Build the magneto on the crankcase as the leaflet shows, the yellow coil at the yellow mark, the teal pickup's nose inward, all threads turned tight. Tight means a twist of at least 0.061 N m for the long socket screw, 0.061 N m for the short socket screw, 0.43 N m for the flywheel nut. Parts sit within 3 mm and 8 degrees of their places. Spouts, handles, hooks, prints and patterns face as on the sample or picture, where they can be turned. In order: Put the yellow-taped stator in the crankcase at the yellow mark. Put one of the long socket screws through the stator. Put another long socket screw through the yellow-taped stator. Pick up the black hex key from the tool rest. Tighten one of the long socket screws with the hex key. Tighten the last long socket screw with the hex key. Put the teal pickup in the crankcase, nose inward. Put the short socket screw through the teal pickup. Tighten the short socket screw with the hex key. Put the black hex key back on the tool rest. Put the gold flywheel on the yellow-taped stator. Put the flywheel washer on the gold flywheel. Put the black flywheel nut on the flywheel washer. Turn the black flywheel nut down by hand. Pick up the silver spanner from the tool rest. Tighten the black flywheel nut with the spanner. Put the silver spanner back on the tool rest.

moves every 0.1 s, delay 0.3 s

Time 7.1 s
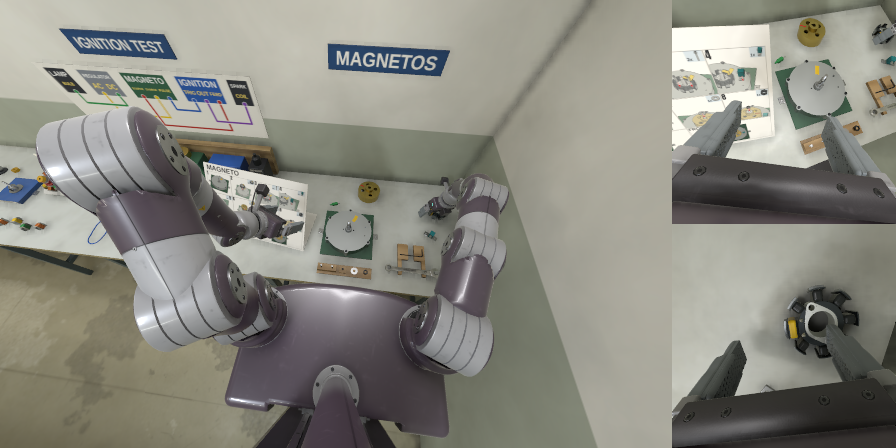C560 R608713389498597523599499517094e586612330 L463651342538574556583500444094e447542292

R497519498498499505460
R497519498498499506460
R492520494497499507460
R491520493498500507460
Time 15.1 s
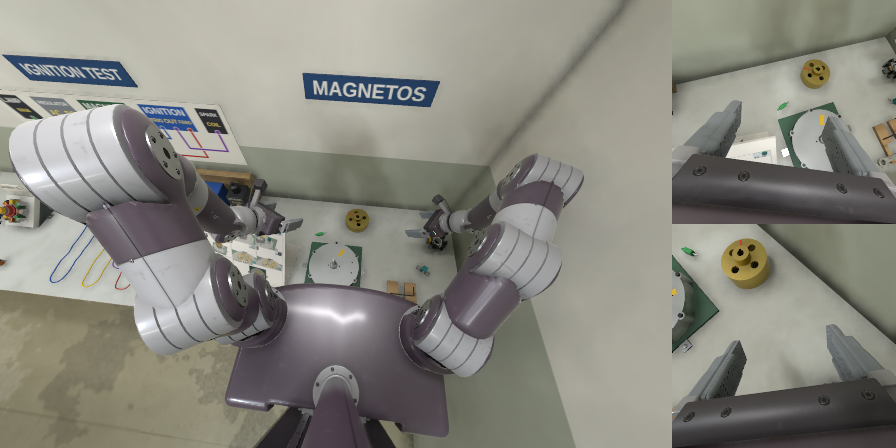C560 R576688358454579541563497578094e589578314 L462646342538574556583500444094e449539287

R515499499508467482500
R516502499507467482500
R517505499507467482500
R516506498506466483500
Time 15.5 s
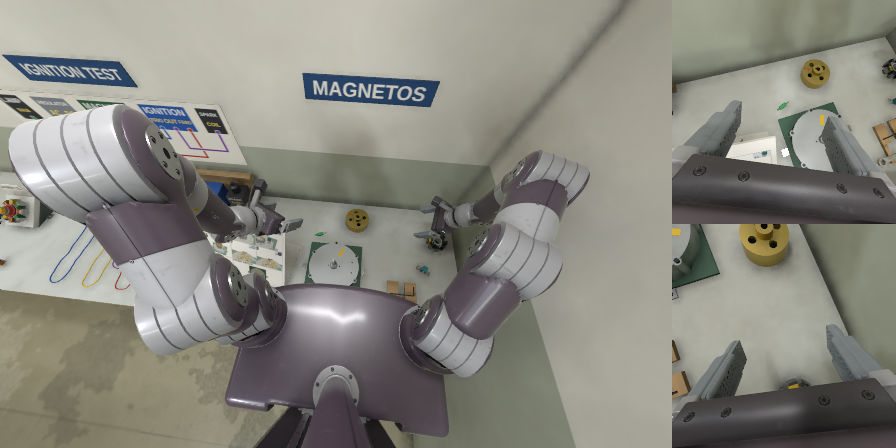C560 R582686358458585531520476595094e589576314 L462646342538574556583500444094e449539287

R516507498505465483500
R516507498504465484500
R516508498503465486500
R515509498502464487500
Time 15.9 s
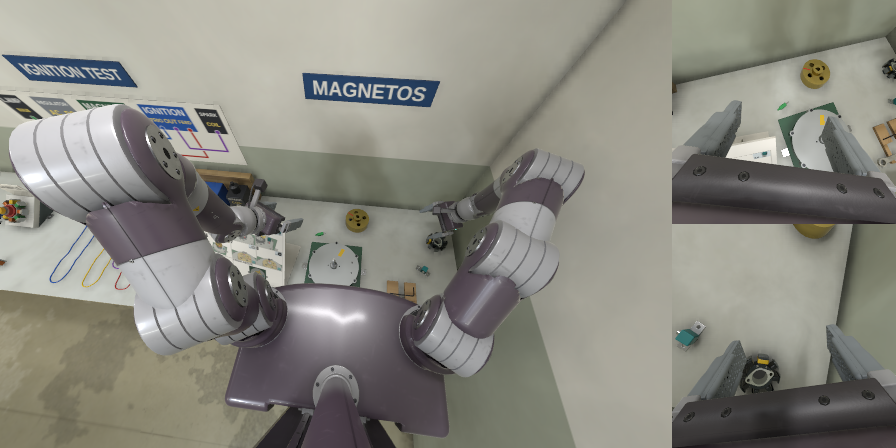C560 R589689358468593520466469589094e588577316 L462646341538574556583500444094e449539287

R515510498501463488500
R514510498499463489500
R514510498498463490500
R513511498497463491500
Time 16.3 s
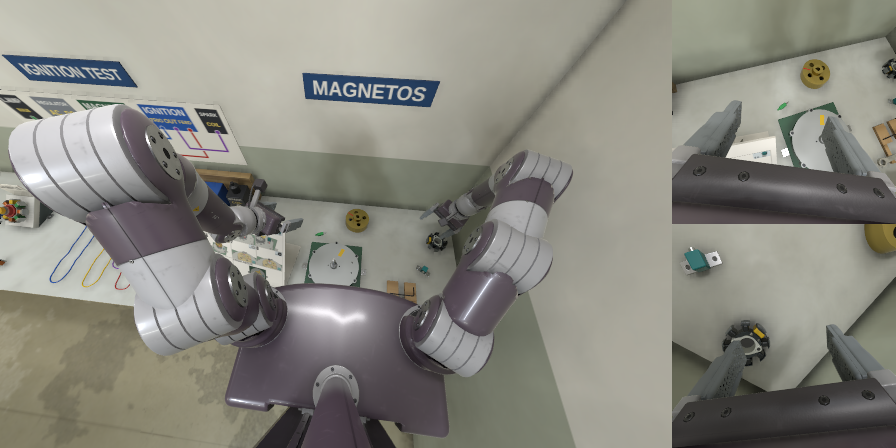C560 R595693357479597508421478557094e587580318 L462646341538574556583500444094e449539287

R513512497495463492500
R512512497494463492500
R511512497493463492500
R509512497492465492500
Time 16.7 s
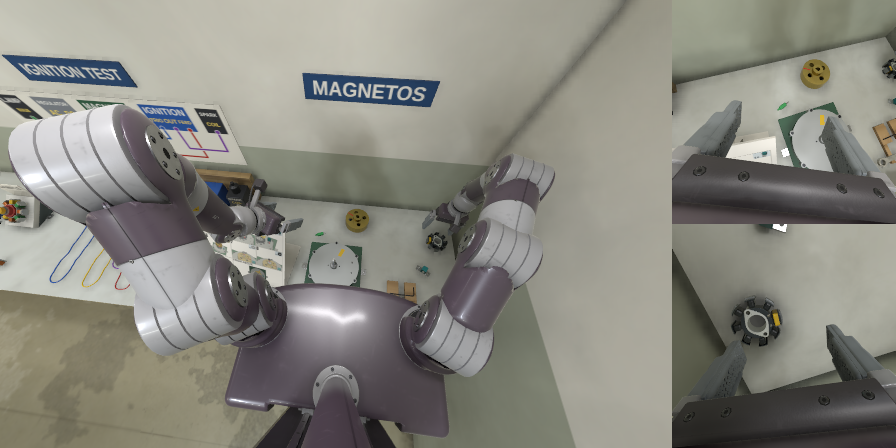C560 R601697357489599497402489515094e587584321 L462646341538574556583500444094e449539287

R508512497492468493500
R505509497494475495500
R502506497496483497500
R500502498498492498500
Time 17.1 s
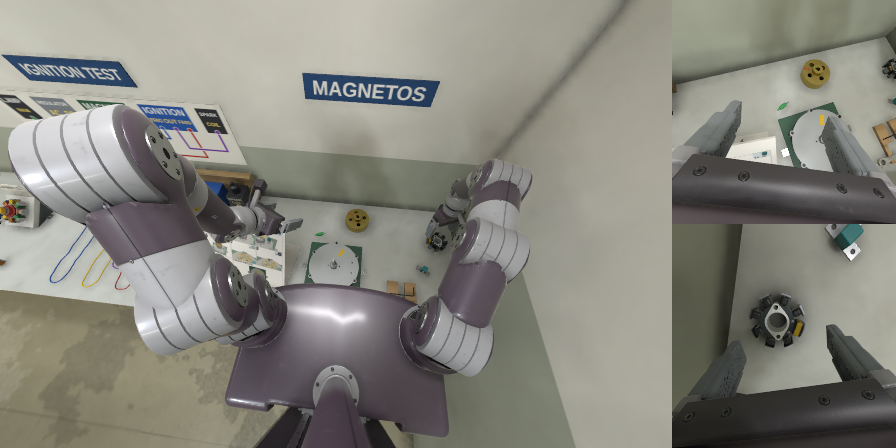C560 R606703356507598483409499459094e583593326 L462646341538574556583500444094e449539287

R500500499
hold
hold
R500504498
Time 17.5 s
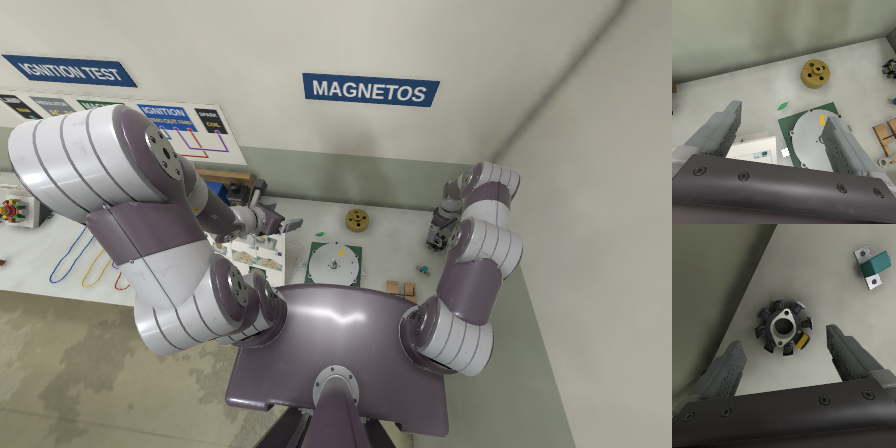C560 R606705355512597481417500445094e582595327 L462646341538574556583500444094e449539287

R501510497
R502518495
R503524494
R503525494
R503521495501499500500
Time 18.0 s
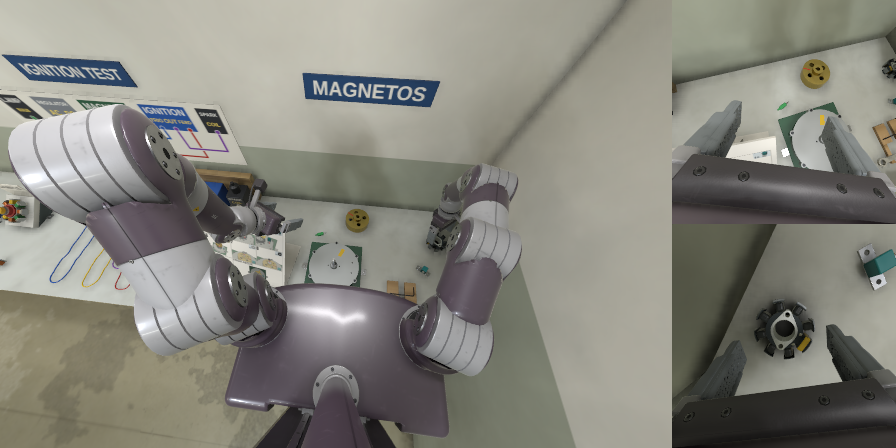C560 R607709355512597481416500445094e582599327 L462646341538574556583500444094e449539287

R502514497
R501508497
R500503498
hold
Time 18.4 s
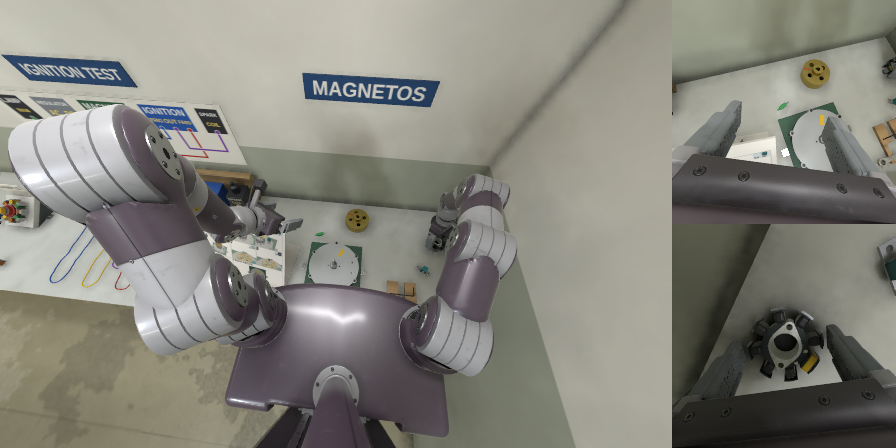C560 R608719353512597481417500444094e584606327 L462646341538574556583500444094e449539287

hold
R500499500500500500460
R500499499500500500460
R500499499500500500460
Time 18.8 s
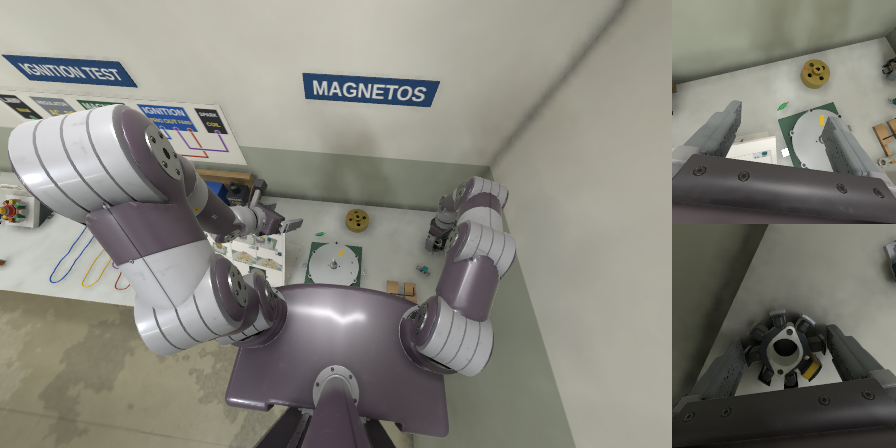C560 R609720353513597481417500444094e584607327 L462646341538574556583500444094e449539287

R499499499500500500490
R499499499500500500490
R499499499500500500490
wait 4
R499492500500502500500
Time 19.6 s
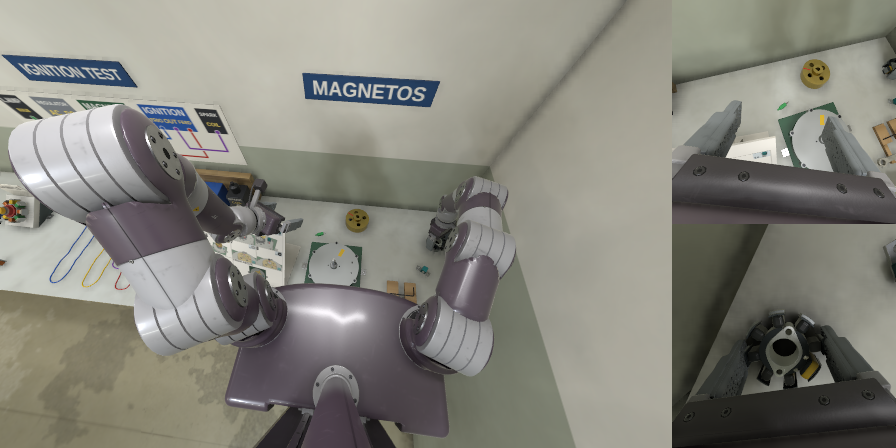C560 R608720353512597481417500444082e584607327 L462646341538574556583500444094e449539287

R497485500500504500500
R490475501500509500500
R480469501500515500500
R469470503500521500500
R460476504500524500500
R454482504499525500500
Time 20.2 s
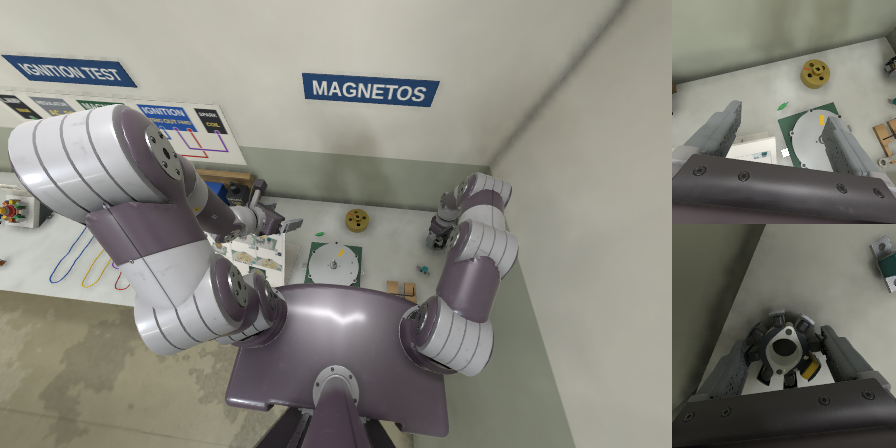C560 R605713353511597480412500453082e581599327 L462646341538574556583500444094e449539287

R452487504499525500500
R451491504500526500500
R451493505500526500500
R452494504500525501500
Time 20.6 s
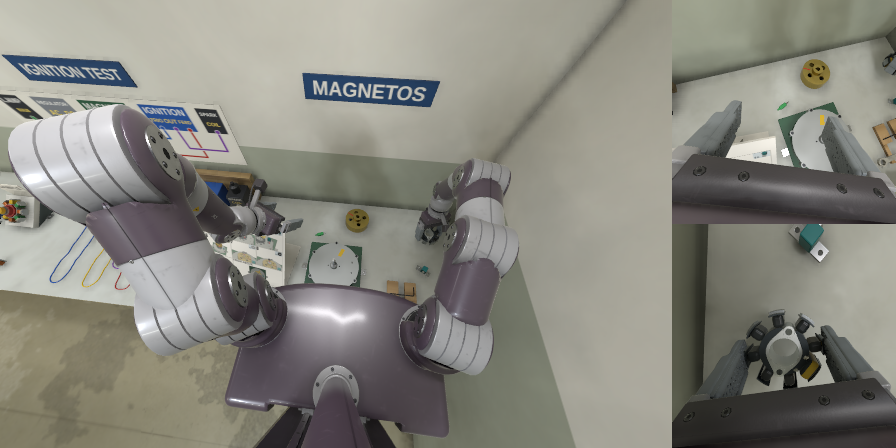C560 R589705355504597478401500485082e573592329 L462646341538574556583500444094e449539287

R455496504500522501500
R466497503500517500500
R477498502500512500500
R488498501
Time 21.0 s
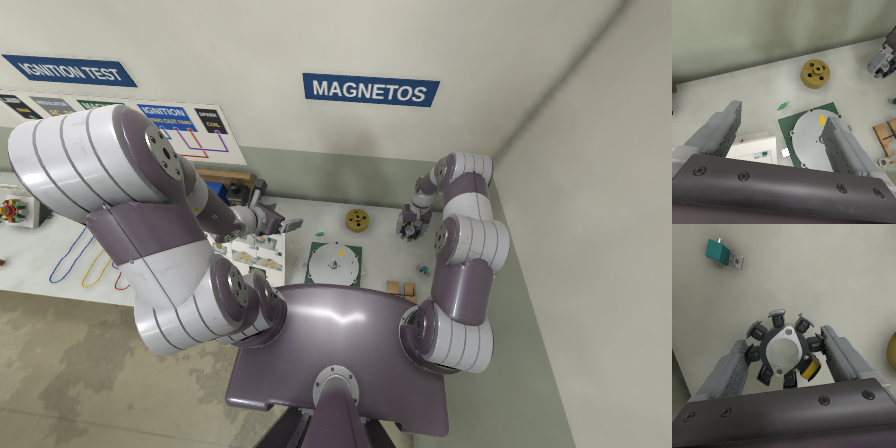C560 R570703357496597478402500520082e564590331 L462646341538574556583500444094e449539287

R496498500500502501500
R500498499
hold
hold
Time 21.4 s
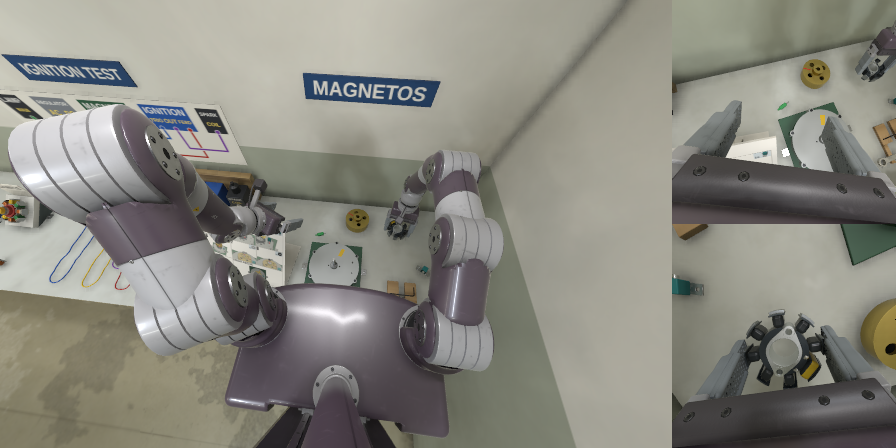C560 R562703358493597479406500534082e561589331 L462646341538574556583500444094e449539287

hold
B497501500
B486503500
B471507500
B457510501
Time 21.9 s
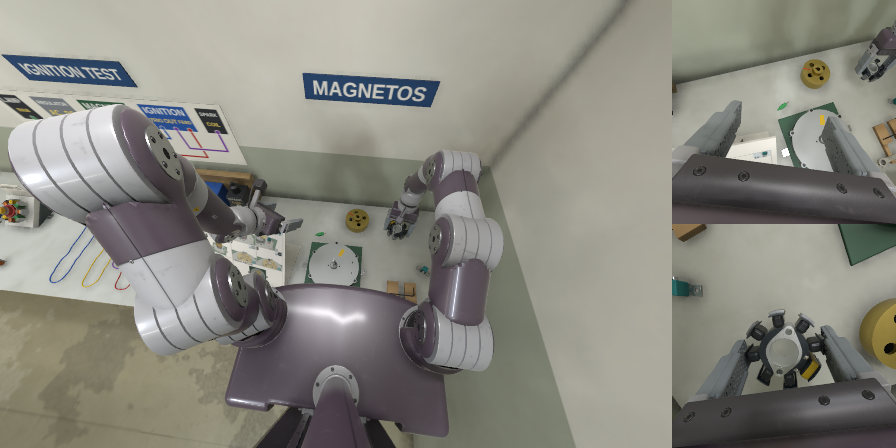C560 R561703358492597479406500534082e561590331 L462646341538574556583500444094e449539287

B448513501
B443514501
B443514501
B448512501
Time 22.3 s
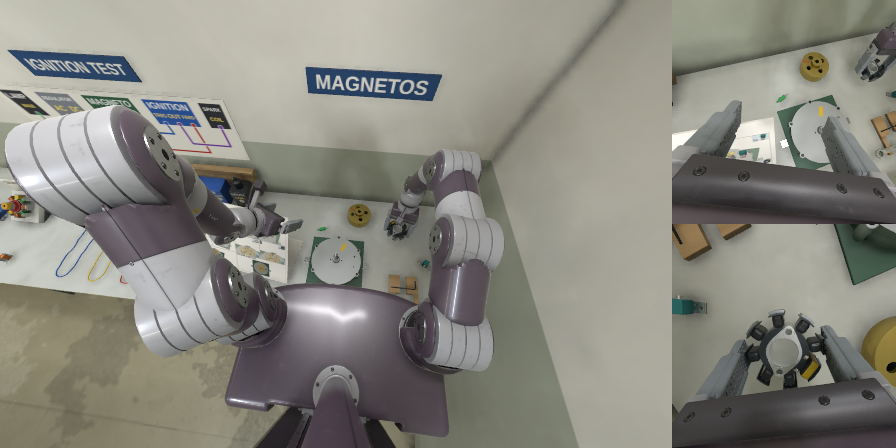C560 R561703356492597478406500534082e559589326 L462647340538574556583500444094e447538281

B457510501
B470507500
B485504500
hold
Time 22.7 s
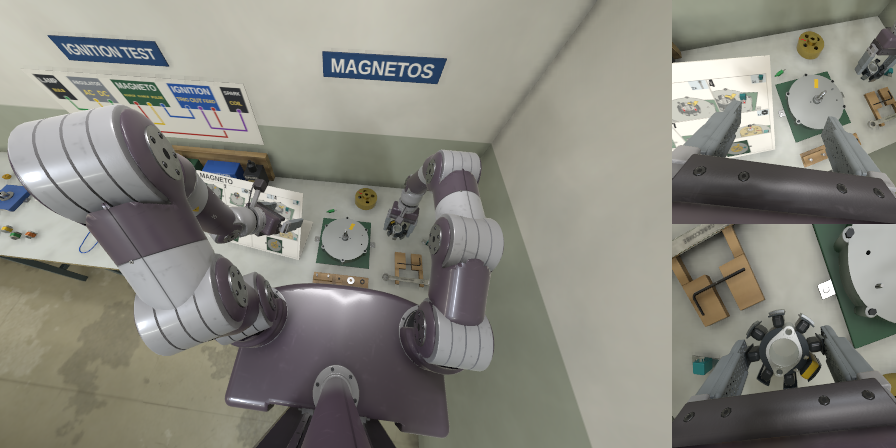C560 R562702359492597479406500534082e561590331 L463646342538573556583500444094e449539287

hold
hold
hold
hold
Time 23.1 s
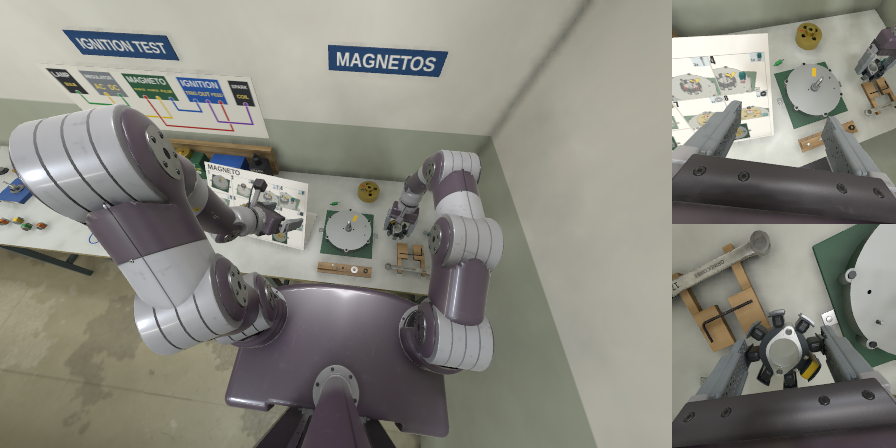C560 R562702359492597479406500534082e561590333 L463646342538573556583500444094e450539289

hold
hold
hold
R496491501500504500500
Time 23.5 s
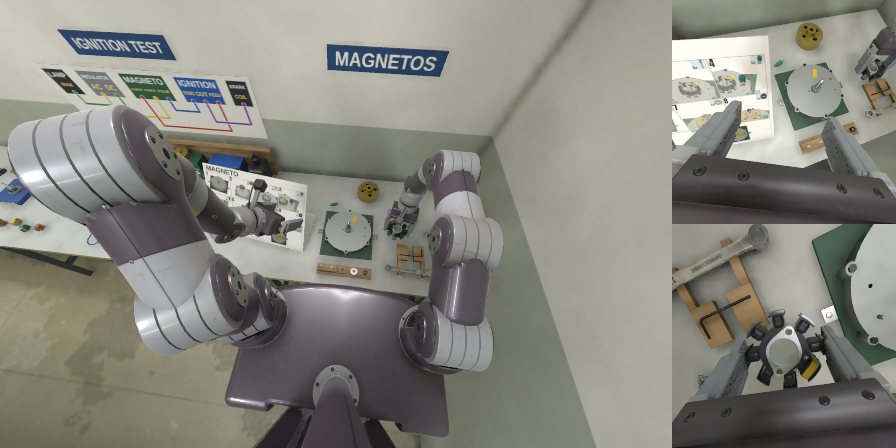C560 R561702358492597479406500534082e561589331 L462646341538574556583500444094e449539287

R488482501500510500500
R475472502500518500500
R462468503500525500500
R450471506500528500500
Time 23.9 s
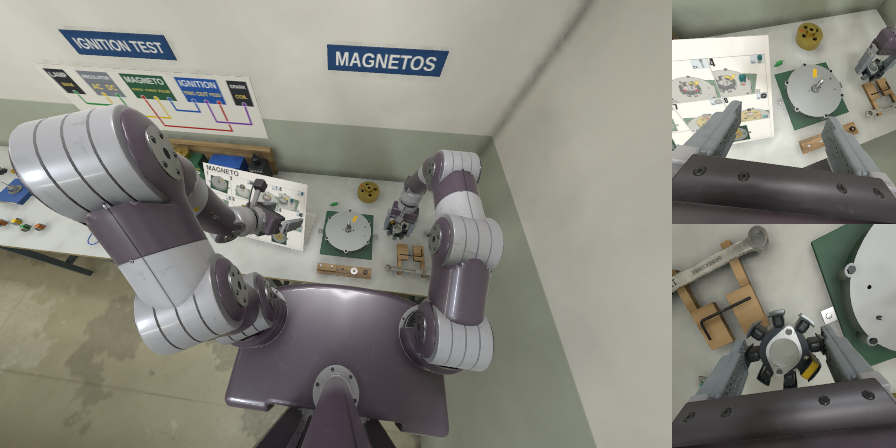C560 R560701358491597479408500538082e559587330 L462647341538574556583500444094e449539287

R444477507500529500500
R445483507500528500500
R448488507500526500500
R450495507500525501500
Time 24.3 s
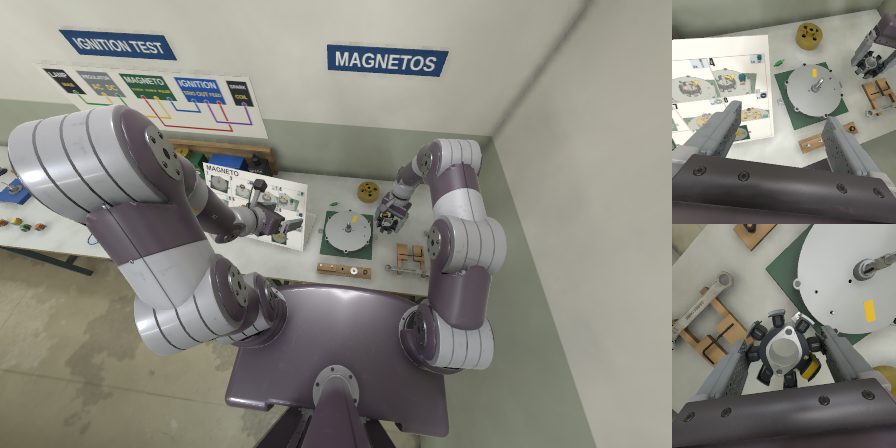C560 R543690361485598484427500568082e550578328 L462646341538574556583500444094e449539287

R453500506500524501500
R463503505500519500500
R474503503500514500500
R487501502
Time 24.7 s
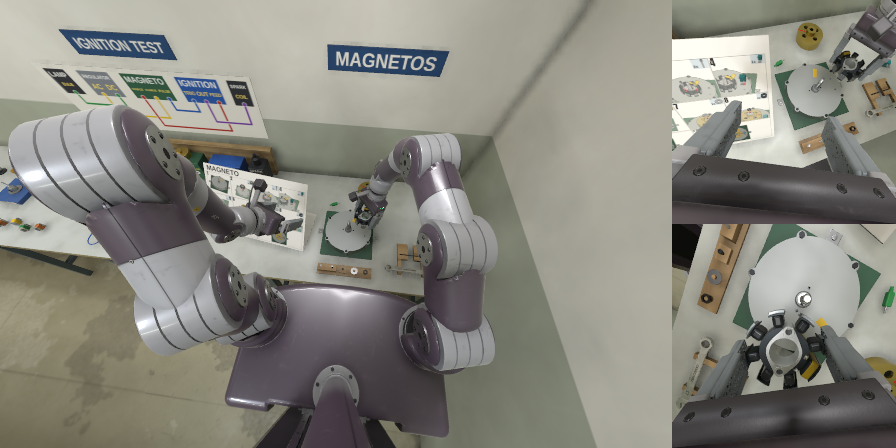C560 R522686363480597490457501590082e539577326 L462646341538574556583500444094e449539287

R496500500501503501500
hold
hold
hold
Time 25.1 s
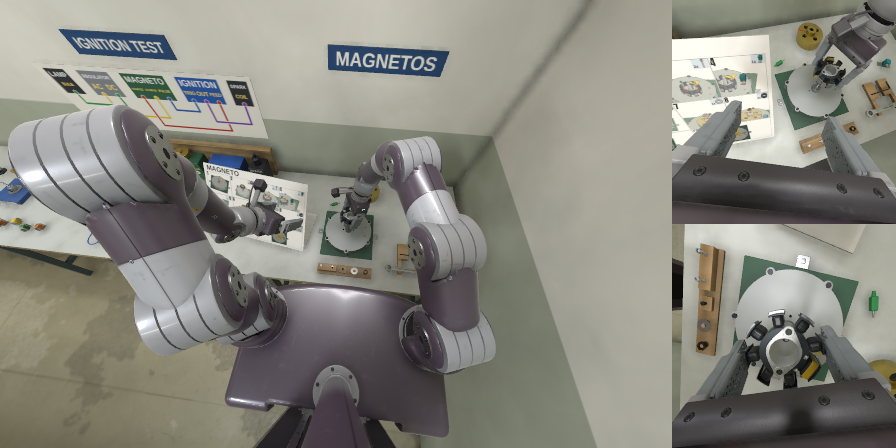C560 R513688365479597493473501596082e535578326 L463647341538574556583500444094e449539287

hold
R500500499501499500500
R500503499
R500508498
R501513499
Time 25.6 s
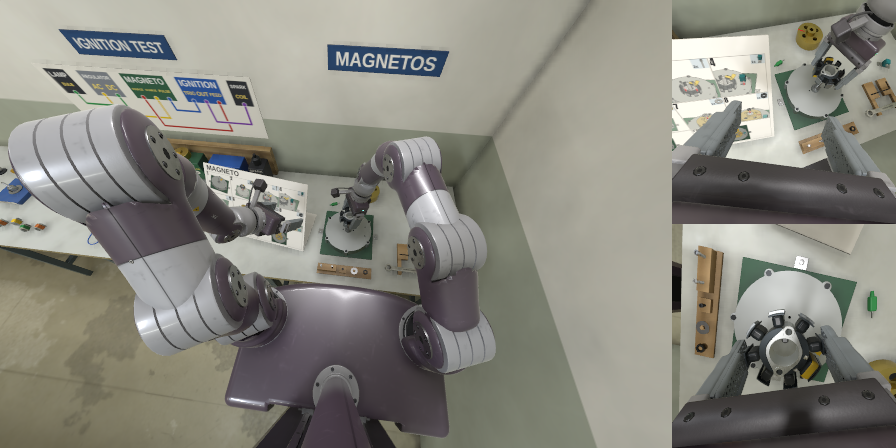C560 R513688365478597494473500596082e535578326 L462646341538574556583500444094e449539287

R501520499
R501526499
R500528499
R500527499
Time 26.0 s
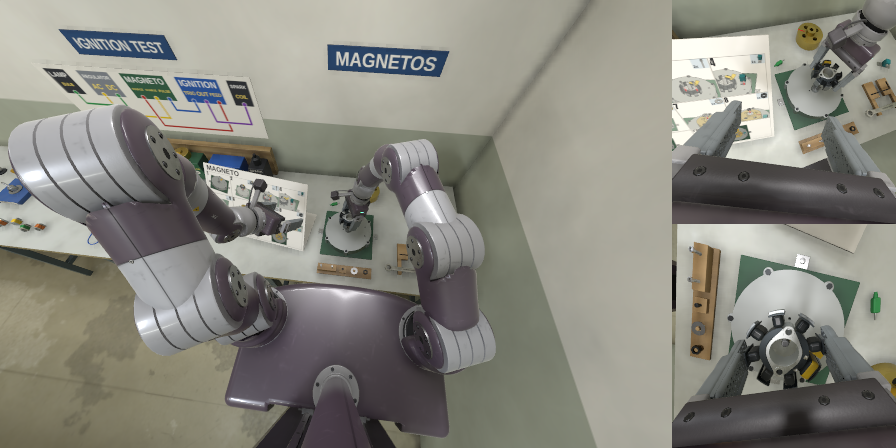C560 R512693365478597494472500596082e535583328 L462646341538574556583500444094e449539287

R501522499
R501516499
R501509499
R500505500
